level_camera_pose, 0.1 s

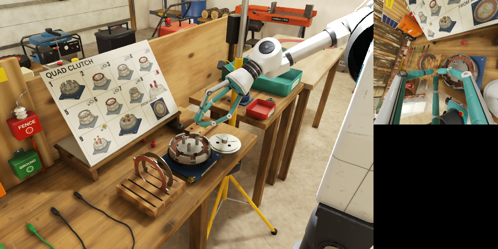R 40 432 690, -72 59 -37, 50 81 31, 11, tips 0 -13 199, 10 6 200, -10 6 199. Base. Camera 591, 0 54 84, 100 0 0
R510608423428559463550581531011t500500500i500500500m500500500 B500500500

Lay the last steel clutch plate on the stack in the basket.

R506607419438572468559569542011i499499499m501500500
